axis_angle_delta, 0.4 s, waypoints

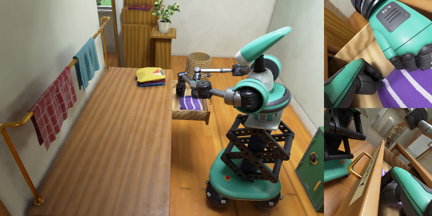R 517 -147 691, -12 24 -96, -44 86 27, 0, tips 14 39 124, 21 51 126, 4 52 126, -13 48 122, -28 49 109. L 628 -90 692, -12 25 -96, -44 86 28, 0, tips 16 -42 124, 24 -52 126, 3 -52 124, -12 -47 122, -27 -49 109. Base. Camera -54 1373 1737, 41 -69 -59, -85 -53 2

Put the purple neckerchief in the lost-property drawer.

right position: 0.1 -0.2 -0.2; rotation: 0.87 0.48 -0.04 0.5; gripper: 2.0; thumb: 0.1 -1.4 0.0; index: 0.0 1.8 0.0; middle: 0.0 1.6 0.0; ring: 0.0 2.1 0.0; little: 0.0 2.1 0.0
left position: 0.2 -0.3 -0.2; gripper: 1.7; thumb: -0.1 1.8 0.0; index: -0.2 -1.3 -0.1; middle: 0.1 -1.2 0.0; ring: -0.1 -2.1 0.0; little: -0.1 -2.5 0.1
base: 0.0 0.0 0.0
